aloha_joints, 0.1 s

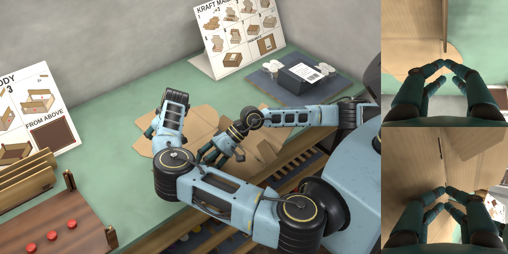R joints 48 20 -66 83 -101 45 143, 506 97 829, 14 78 -62, 12 60 79, 0, tips 18 -5 131, 19 9 132, -19 6 132, -19 -8 132. L joints 85 25 -96 67 -107 66 138, 655 148 877, 37 1 -93, -2 100 0, 0, tips 18 6 132, 19 -7 132, -19 -4 131, -19 24 131. Torso joints 664. Base. Camera -136 660 1808, 57 -46 -69, -63 -78 0
[1.492, 0.441, -1.670, 1.177, -1.875, 1.150, 2.417, 0.00, 0.018, 0.006, 0.132, 0.019, -0.007, 0.132, -0.019, -0.004, 0.131, -0.019, 0.024, 0.131, 0.838, 0.356, -1.160, 1.446, -1.757, 0.780, 2.490, 0.00, 0.018, -0.005, 0.131, 0.019, 0.009, 0.132, -0.019, 0.006, 0.132, -0.019, -0.008, 0.132, 0.664, 0.000, 0.000, 0.000]

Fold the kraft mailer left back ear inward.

[1.462, 0.437, -1.681, 1.169, -1.894, 1.118, 2.427, 0.00, 0.018, 0.005, 0.131, 0.019, -0.004, 0.132, -0.019, -0.004, 0.131, -0.019, 0.019, 0.131, 0.814, 0.340, -1.166, 1.404, -1.748, 0.756, 2.441, 0.00, 0.018, 0.007, 0.125, 0.019, -0.009, 0.122, -0.019, -0.013, 0.121, -0.019, 0.010, 0.122, 0.664, 0.000, 0.000, 0.000]
